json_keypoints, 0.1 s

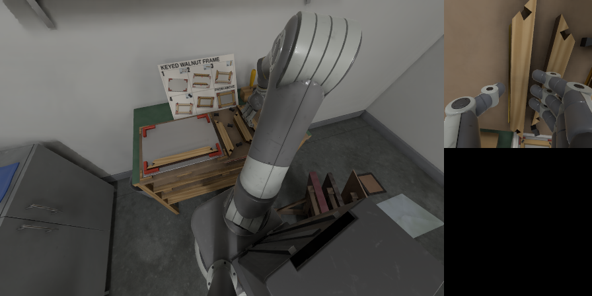R 441 -330 76, 0 0 -100, 11 99 0, 46, tips 0 -36 176, 30 34 178, 0 34 178, -30 34 178. Base. Head -29 56. Camera 17 121 663, 48 -28 -83, -49 -87 0
{"arm": {"points": [440.8, -330.0, 195.6, 437.5, -362.9, 75.6, 444.5, -297.0, 75.6], "thumb": [0.0, -35.9, 175.9], "index": [30.3, 33.8, 177.9], "middle": [0.0, 33.6, 177.9], "ring": [-30.3, 33.8, 177.9]}, "base": [0.0, 0.0, 0.000], "head": [-0.511, 0.971]}

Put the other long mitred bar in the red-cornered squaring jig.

{"arm": {"points": [441.3, -329.5, 179.1, 438.1, -362.6, 59.1, 444.6, -296.6, 59.1], "thumb": [0.0, -35.8, 176.0], "index": [30.3, 34.3, 177.8], "middle": [0.0, 33.5, 177.9], "ring": [-30.3, 34.3, 177.8]}, "head": [-0.510, 0.969]}
